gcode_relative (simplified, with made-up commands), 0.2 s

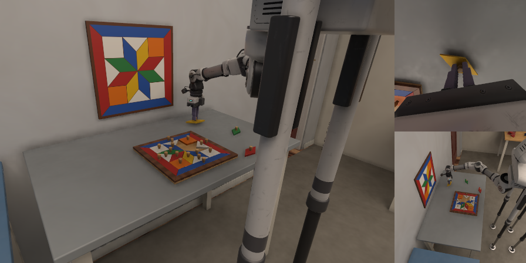R 846 -274 36, 1 1 -100, 40 -92 0, 12. Base. Camera -80 493 449, 70 -60 -38, -64 -77 3

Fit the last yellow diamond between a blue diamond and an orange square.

G91 G1 X-7.1 Y8.6 Z20.8 A0.0 B0.0 C3.5 S0.1
